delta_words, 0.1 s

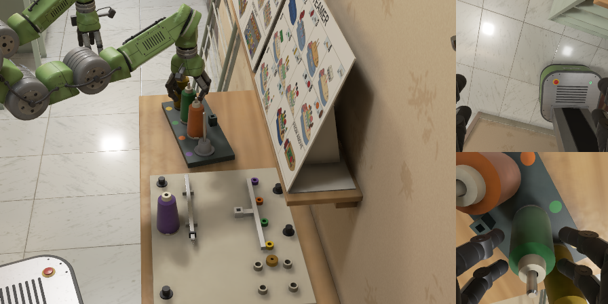R -101 1034 1601, 1 100 9, -98 -1 22, 54, tips 18 -35 147, 18 35 147, -18 35 146, -18 -34 147. L -423 1017 1823, 0 100 0, 38 0 -92, 126, tips 18 74 147, 18 -74 147, -18 -74 147, -18 74 147. Base. Camera 1144, 1 61 79, 100 -1 0

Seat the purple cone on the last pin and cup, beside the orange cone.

R up 9 near 1 open 1t500500500i500500500m500500500 L right 0 B500500500
